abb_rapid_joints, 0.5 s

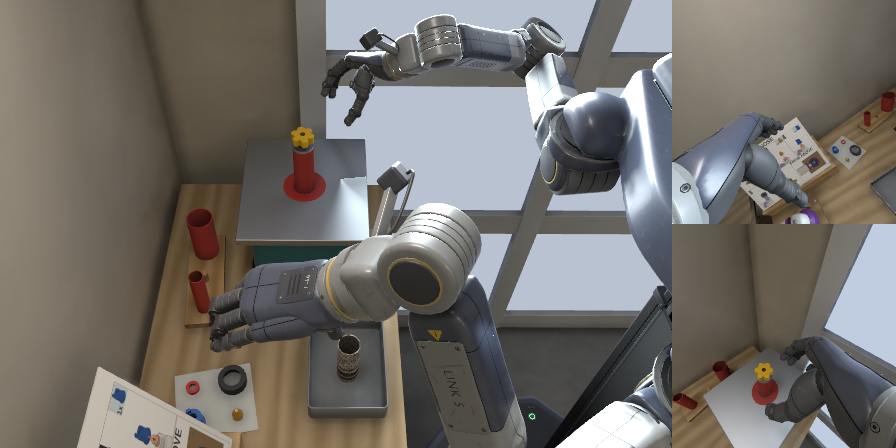R joints 87 92 -60 114 64 -92 99, 454 -421 410, 47 18 -87, 36 -93 0, 70, tips 15 4 124, 24 89 125, 6 89 125, -10 41 66, -21 39 60. L joints 23 104 -33 71 61 -109 29, 554 135 578, 9 -13 -99, -98 17 -11, 96, tips 15 12 123, 21 -106 124, 4 -106 125, -13 -107 122, -28 -104 102. Torso joints 594. Base. Camera 522 486 1163, -5 -64 -77, -100 6 1
T_ROB_R: MoveAbsJ [87.0,91.8,-60.0,113.6,63.5,-92.5,98.8], vmax, fine, tool0;
T_ROB_R: g_MoveTo 69.9;
T_ROB_R: Set_thumb [14.8,4.4,124.0];
T_ROB_R: Set_index [23.9,89.3,125.5];
T_ROB_R: Set_middle [6.2,89.2,125.3];
T_ROB_R: Set_ring [-9.9,40.7,66.3];
T_ROB_R: Set_little [-21.4,39.0,59.5];
T_ROB_L: MoveAbsJ [23.0,104.3,-32.6,70.8,60.6,-108.6,28.6], vmax, fine, tool0;
T_ROB_L: g_MoveTo 96.0;
T_ROB_L: Set_thumb [15.1,12.0,123.1];
T_ROB_L: Set_index [21.1,-105.6,124.2];
T_ROB_L: Set_middle [4.0,-106.2,125.3];
T_ROB_L: Set_ring [-12.5,-106.9,121.5];
T_ROB_L: Set_little [-28.1,-104.4,102.2];
Set_torso [594.1];
Set_base [0.0,0.0,0.0];

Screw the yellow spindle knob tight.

Stop;
